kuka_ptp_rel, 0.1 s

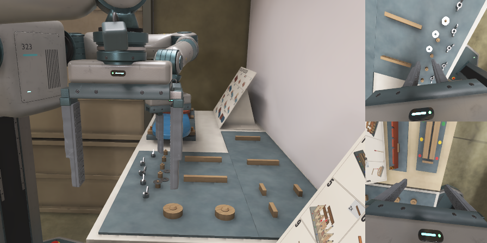R joints 101 55 -93 88 -84 96 -73, 642 -421 176, 0 0 -100, -96 -28 0, 128. L joints 93 22 -99 108 91 -82 39, 538 39 61, -1 1 -100, -73 -68 0, 38. Torso joints 641. Base. Camera 837 -777 360, -29 93 -24, 95 30 2

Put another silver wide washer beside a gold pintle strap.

L: PTP_REL {A1 -0.25, A2 -1.08, A3 0.12, A4 -1.32, A5 -0.02, A6 -0.07, A7 0.10}
